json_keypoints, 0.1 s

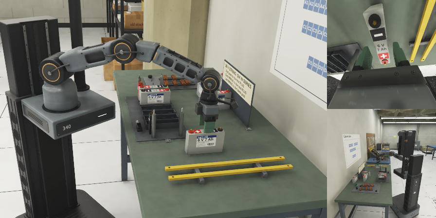R 584 333 117, 0 -1 -100, 84 -55 1, 54. Base. Camera 1299 -633 739, -64 64 -42, 70 72 4
{"arm": {"points": [583.5, 333.5, 237.3, 553.1, 352.8, 117.1, 614.9, 312.4, 117.6]}, "base": [0.0, 0.0, 0.000]}

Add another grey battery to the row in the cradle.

{"arm": {"points": [583.2, 333.2, 214.2, 552.9, 352.6, 93.9, 614.7, 312.1, 94.5]}}
